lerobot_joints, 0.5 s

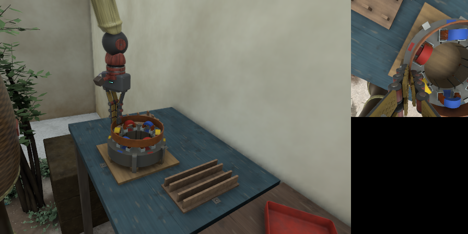R joints -4 22 48 93 -2 16 -25, 507 28 134, 1 -1 -100, 51 -86 1, 2. Torso joints 424. Base. Camera 245 -685 509, 55 72 -42, 82 -56 10
{"j1.pos": -3.6, "j2.pos": 22.3, "j3.pos": 47.6, "j4.pos": 93.1, "j5.pos": -2.1, "j6.pos": 16.4, "j7.pos": -25.0, "grip.pos": 2, "t1.pos": 423.9, "forward.pos": 0.0, "left.pos": 0.0, "turn_left.pos": 0.0}

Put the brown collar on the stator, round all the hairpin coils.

{"j1.pos": -3.8, "j2.pos": 25.0, "j3.pos": 48.6, "j4.pos": 91.3, "j5.pos": -3.0, "j6.pos": 14.2, "j7.pos": -23.9, "grip.pos": 0, "t1.pos": 424.0, "forward.pos": 0.1, "left.pos": 0.0, "turn_left.pos": 0.0}
